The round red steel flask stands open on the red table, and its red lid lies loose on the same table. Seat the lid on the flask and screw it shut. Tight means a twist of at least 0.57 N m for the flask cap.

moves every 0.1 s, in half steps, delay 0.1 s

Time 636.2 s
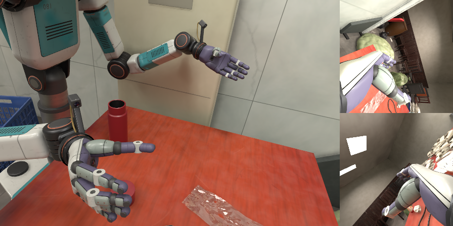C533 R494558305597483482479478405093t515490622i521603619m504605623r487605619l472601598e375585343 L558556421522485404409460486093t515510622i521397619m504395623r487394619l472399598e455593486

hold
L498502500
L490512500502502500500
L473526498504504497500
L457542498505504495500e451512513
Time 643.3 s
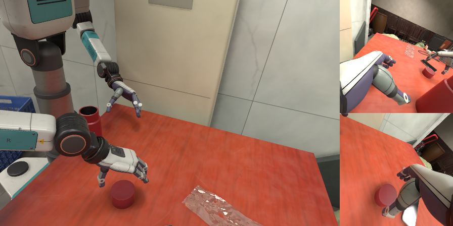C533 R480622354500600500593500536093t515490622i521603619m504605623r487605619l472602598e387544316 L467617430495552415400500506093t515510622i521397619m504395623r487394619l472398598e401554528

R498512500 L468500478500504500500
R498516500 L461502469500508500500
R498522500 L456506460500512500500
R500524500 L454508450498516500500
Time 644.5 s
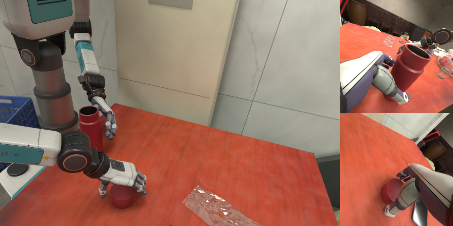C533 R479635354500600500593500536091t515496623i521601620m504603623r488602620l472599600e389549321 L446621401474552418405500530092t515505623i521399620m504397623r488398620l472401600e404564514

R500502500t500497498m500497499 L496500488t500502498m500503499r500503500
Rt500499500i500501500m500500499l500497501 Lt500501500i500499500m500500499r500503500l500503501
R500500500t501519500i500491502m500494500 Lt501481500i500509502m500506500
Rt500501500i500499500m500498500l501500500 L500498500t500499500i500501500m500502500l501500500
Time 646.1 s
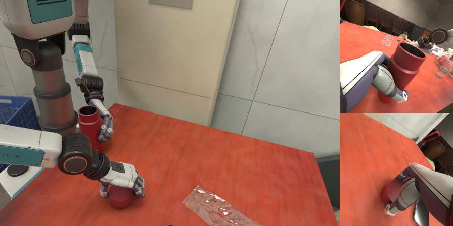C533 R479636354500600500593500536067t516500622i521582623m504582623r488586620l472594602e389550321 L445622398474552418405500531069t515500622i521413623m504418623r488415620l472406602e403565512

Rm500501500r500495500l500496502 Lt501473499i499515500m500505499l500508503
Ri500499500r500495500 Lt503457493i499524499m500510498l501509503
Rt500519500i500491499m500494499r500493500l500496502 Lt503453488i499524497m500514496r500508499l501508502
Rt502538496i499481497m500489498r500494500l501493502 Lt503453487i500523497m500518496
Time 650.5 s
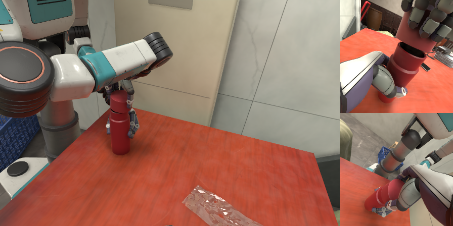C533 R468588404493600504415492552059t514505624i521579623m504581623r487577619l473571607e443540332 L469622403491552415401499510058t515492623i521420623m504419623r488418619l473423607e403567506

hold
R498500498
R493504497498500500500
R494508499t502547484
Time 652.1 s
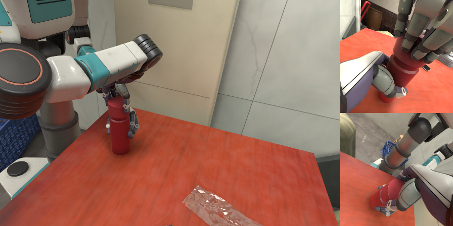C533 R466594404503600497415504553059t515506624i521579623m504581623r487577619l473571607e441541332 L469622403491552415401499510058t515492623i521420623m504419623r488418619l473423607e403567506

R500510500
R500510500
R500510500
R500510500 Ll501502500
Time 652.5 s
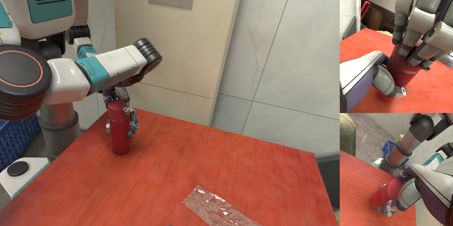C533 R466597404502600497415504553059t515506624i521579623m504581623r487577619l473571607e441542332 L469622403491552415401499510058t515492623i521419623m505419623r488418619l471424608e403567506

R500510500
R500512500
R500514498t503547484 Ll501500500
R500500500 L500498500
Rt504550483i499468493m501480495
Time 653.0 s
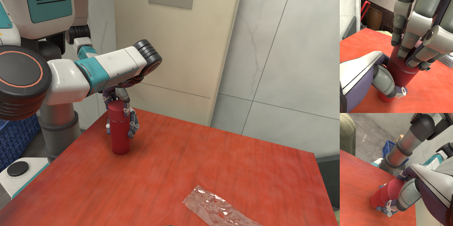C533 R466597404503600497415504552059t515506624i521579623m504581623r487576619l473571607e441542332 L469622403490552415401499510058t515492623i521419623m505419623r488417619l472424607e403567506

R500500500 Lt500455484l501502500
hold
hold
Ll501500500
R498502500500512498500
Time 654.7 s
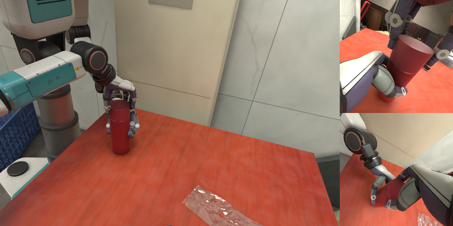C533 R468598408497600498573504568059t516506624i520579623m503582623r487576619l473571607e401556328 L469622404490552415401499511058t515492623i521419623m505419623r488417619l472424607e404567507

R510504499502606500500t500549483
R508504497500592500500
R504504499500568500500 Li499527496l502500500
R502504500500542500500t500527496i500483498m501489498r501496500
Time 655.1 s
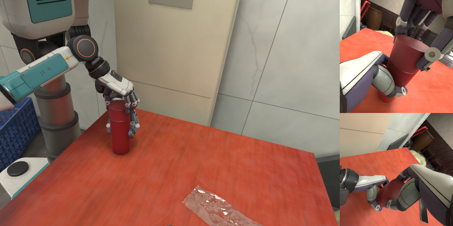C533 R470598408497600501600503499059t515506624i520579623m503582623r487577619l473571607e389569351 L469622404490552415401499511058t515492623i521419623m505419623r488417619l472424607e404567507

R500504500498520500500t501500500i500501500m500499500r500499500
Rt502499500m500501500r500500499l500501500 Lm500522494l500503500
Rr500501500
Rt502500500i500501500m500501500l500502500 Ll500501500
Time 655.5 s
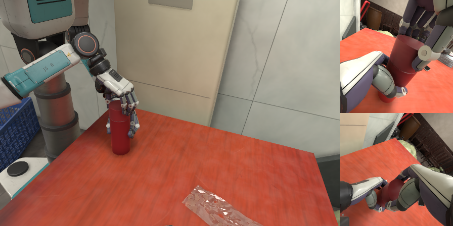C533 R470598407498600501598503480063t513503624i521581623m503583623r487578619l473571607e387572359 L469622404490552415401499511058t515492623i521419623m505419623r488417619l473424607e404567507

Rm500501500r500501500l500502500
Rt502497499i500505500m500505500r500505500l500504500
Rt501497498i500508500m500508500r501510500l500509499
Ri500510499m501509500r501513500l500513497
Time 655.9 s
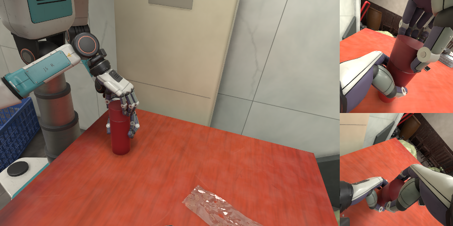C533 R470598408497600501598503480066t515502624i521583623m503585623r487580619l472574607e387572359 L469622404490552415401499511058t515492623i521419623m504419623r488417619l473424607e404567507

Ri500509499m501508500l500516496
Rt499501500i500505499m501504500
Rt499502500i500501500m500500499
R498500500500484500500t500499500i500501500m500501500r500503500l500504498
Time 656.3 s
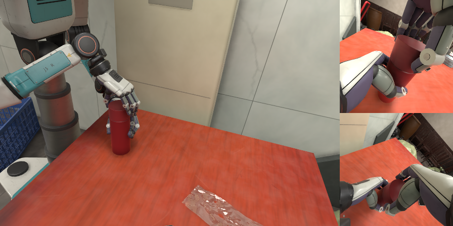C533 R470598408497600501598503479079t515500622i521594622m504595623r488593619l472591604e387572359 L469622403491552415401499510058t515492623i521419623m504419623r488417619l473424607e403567506

R496500501500458500500t500499500m500501500
R494500501500432500500m500501500e521464408
R492500501500410500500
R490500500500398500500
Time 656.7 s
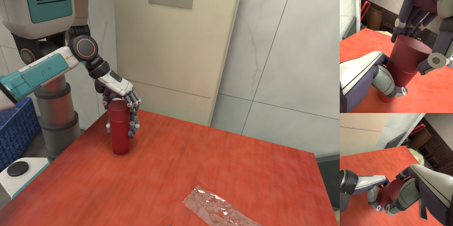C533 R469598408497600500599503510080t515500622i521594622m504596623r488595619l472595602e390568347 L469622404491552415401499510058t515492623i521419623m504419623r488417619l473424607e403567506

R489500496502394500500
R491498493502392500500
R495498493502392500500
R497498492502394502500
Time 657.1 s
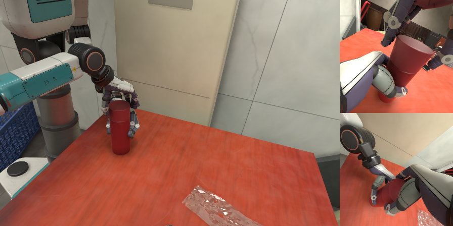C533 R467599407499600497553503584080t515500622i521594622m504595623r488595619l472595602e408549322 L469622403491552415401499510058t515492623i521419623m504419623r488417619l473424607e403567506

R499498492502394502500
R499498494502392502500
R501498494502392502500e587488527 Lt501455484l499500500
R501498496502406502500t500503500i500497501m500497500r500496500l500497501
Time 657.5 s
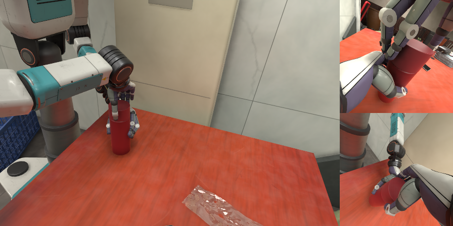C533 R467599406501600498485502599080t515500622i521594622m504595623r488595619l472595602e423543321 L469622403491552415401499510058t515492623i521419623m504419623r488417619l473424607e403567506

R502498498502432502500t500505500i500495501m500495500r500495500l500496502
R502500500500460502500t500505500m500495500r500495500l500497501
R502500500500484502500t500504500i500495501m500495500r500495500
Rt500503500i500501500m500495500r500495500l500497501
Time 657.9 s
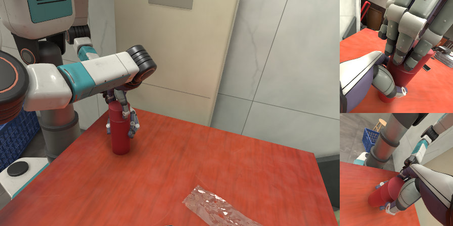C533 R468598405501600500436501577072t515504622i521591622m504591623r488591619l472591603e435542327 L469622404491552415401499510058t515492623i521419623m504419623r488417619l472423607e403567506

Rt500499500m500495500r500495500l500496501
Rt500498500m500495500r500495500
R500500500500504500500t500501500i500499500m500500499r500497500
R498500500500510500500t501519499i500490502m500495500l500497501
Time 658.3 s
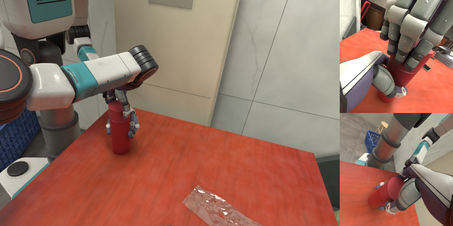C533 R468598405500600500435500576070t515504622i521592622m504587623r488585619l472588604e435542328 L469622403491552415401499510058t515492623i521419623m504419623r488417619l472423607e403567506

R498500500500528500500t502537493i500480501m500490499
R498502502500554500500t504548486i500474500m500485498
R499502504500576498500m500485497 L500500500500498500500
R499502504500596498500t506548485i498473499m500482497r500498500l500498501
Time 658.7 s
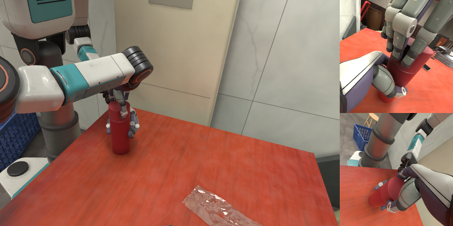C533 R468599405500600499455501589063t514508622i522587623m504586623r488584619l472585605e430542325 L469622404490552415401499511058t515492623i521419623m504419623r488417619l472423607e404567507

R499502504502606500500r500497500
R499502506502608500500t507548484
R501502506502602500500
R501502504504588497500
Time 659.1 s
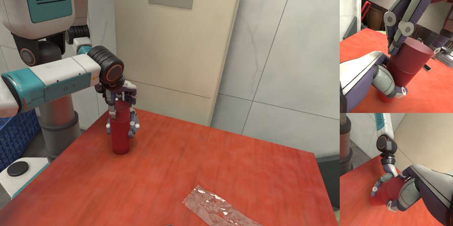C533 R468599406500600498530502595063t513508623i521587623m503585623r488581619l472583606e412546320 L469622404491552415400499510058t515492623i521419623m504419623r488417619l472423607e403567506

R501502504504570497500
R501502504502556498500 L498500498500498500500
R502502502502548498500
R502502502502546498500 L498500498
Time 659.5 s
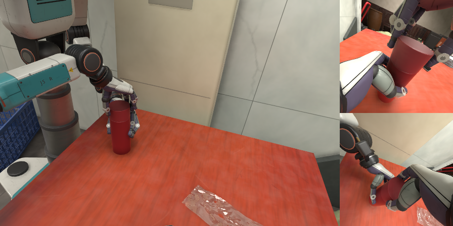C533 R468598406500600499576501565063t513508623i521587623m503585623r488581619l472583606e399554326 L469622404492552415400500509058t515492623i521419623m504419623r488417619l472423607e402567506

R502502502502546498500t510549483m501483497
R502502502500548498500r500493499
R504502499500548498500t515549483m500482497
R504502499502546498500
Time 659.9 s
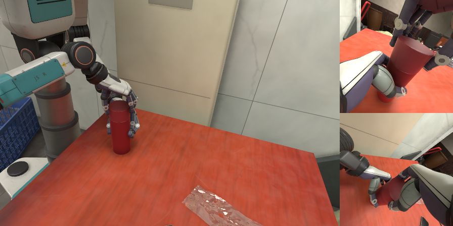C533 R468598407500600499593500536062t508508623i522586623m505586623r488581619l472583606e392561336 L469621404491552415401499510058t513492623i521419623m504419623r488417619l472423607e403567506

R504502497500536498500t518549482 Li499526496m500521495r501510500
Rr500496500
Rt519550482
Rt520550481 Lt506455484r500510499
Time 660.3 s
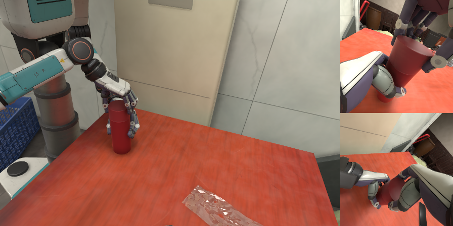C533 R468598407500600499599500516062t507508623i523585623m505586623r487580619l472583606e388566344 L469621403490553416401499511057t512491623i522420623m505419623r488416620l472422607e404567507

hold
R502504498502502500500t521550481i496475498r500497500
R502504498502492500500
R502504498500492500500t511528495i498487500m499491499r500499500 Lt503476496i499512499m500510498r500505500
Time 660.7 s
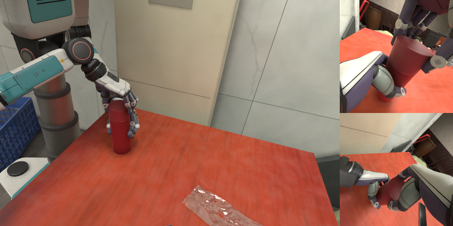C533 R468598407500600499598500517062t510508623i523585623m505586623r487580619l472583606e388565343 L469621403489553416401499512057t512491623i522420623m505419623r488416620l472422607e404567507

Rt497500500i501500500m501500500r500501500 Lt499500500i500499500m500499500r500500501l500499500
R502502500502504498500t496499500i501500500m500501500l500501500 L498502500t500501500r500499500
R500502498i500501500r500501500 Ll500499500
Rt499501500m500501500r500502500l500502500 Lt499500500i500501500m500499500r500499500l500499500
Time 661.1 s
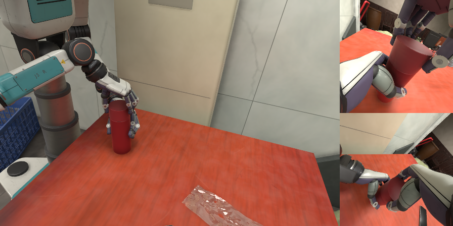C533 R468599407501600500597500522067t509505623i523587623m505587623r487580619l472583606e389564341 L469622403491552415401499510062t513494623i522417623m505417623r488415620l472420607e403567506

Rt500501500i500501500m500502500r500502500 Lt499500500i500500501l500499500
Rt500497499i500504499m500505500r500506500l500505498 Lt499504499i500496500m500495500r500495500l500496499
Rt504492499i499510498m500508500r500512500l500508497 Lt501505499i499493500m500493500r500492500l500492498
Rt506490498i498512497m500509500r500514500l500508497 Lt502506498i498491498m500490499r499489499l500489496
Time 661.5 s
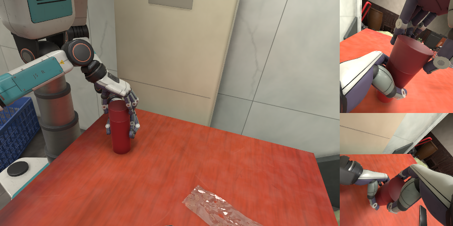C533 R468599406501600500598499521070t509504623i523589623m505589623r487583619l472585605e388564341 L469622403492552415400499509066t512495623i523414623m505416623r488413620l472419607e402567505

Rt505495499i498508498m499505500l500507497 Lt502506499i498488497m499490500r499491500l501491497
Rt503500500i499502500m499501500 Li499489497m499492500r499491500l500492497
Ri500498501 Lt501502500i500494498r500496500l500494497
Li500501500m500499500
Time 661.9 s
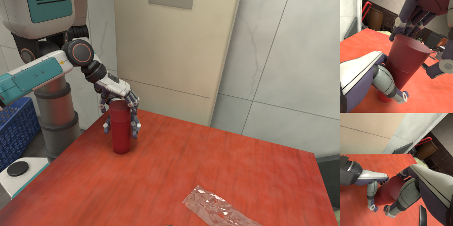C533 R468599406501600500598499521085t515497622i521599620m504597623r487597619l472595602e388564341 L469622403492552415400499509086t514502622i521400620m504403623r487399620l472406602e402567505

Rt500501500i500498501 Li500504501r500502500
R500492500t500496500i500503499m500505500r500505500l500504498 L501498504t500505500i501499500m500495500r500496500l499496498
R500478502t500492500i500506498m500509500r500508500l500506497 L501496508t500508500i501495499m500492500l499495497
R504462501r501505501 L501494518m500493500r500495499
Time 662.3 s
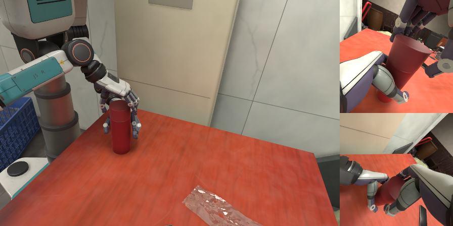C533 R468598406501600500598499521084t515498622i521598621m504597623r487598619l472596601e388564341 L469622404492552415400499509087t515503622i521401620m504402623r487399620l472402601e402567506

R509446503 L503492532
R515440506r500502500 L503488546t500501500r500499500
R520444511 L503484560
R522456513 L503482562
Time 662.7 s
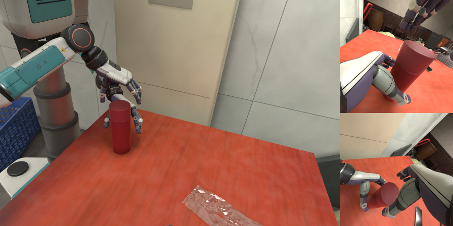C533 R470588407501600500598499521093t515490622i522603619m504605623r488604620l472601599e394565343 L470620410492552415400499509093t515510622i522397619m504395623r487394619l471398598e403564512

R522470511 L504484556
R515482506 L505488544
L503490532
L501492520
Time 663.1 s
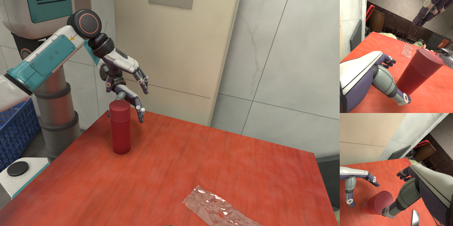C533 R475580410501600500598499521093t515490622i522603619m504605623r487606620l472601599e402567347 L471616423492552415400499509093t515510622i522397619m504395623r487394620l471398598e405558524

R500500500 L499496508
hold
hold
hold
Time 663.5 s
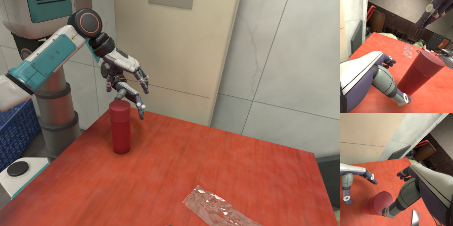C533 R475580410501600500598499521093t515490622i522603619m504605623r487606620l472601599e402567347 L471616425492552415400499509093t515510622i522397619m504395623r487394620l471398598e405557526

hold
hold
hold
hold
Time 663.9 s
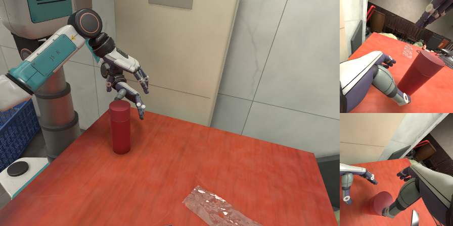C533 R475580410501600500598499521093t515490622i522603619m504605623r487606620l472601599e402567347 L471616425492552415400499509093t515510622i522397619m504395623r487394620l471398598e405557526

hold
hold
hold
hold
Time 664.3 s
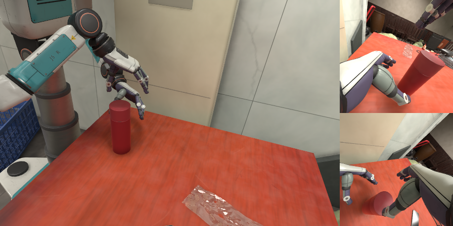C533 R475580410501600500598499521093t515490622i522603619m504605623r487606620l472601599e402567347 L471616425492552415400499509093t515510622i522397619m504395623r487394620l471398598e405557526

done
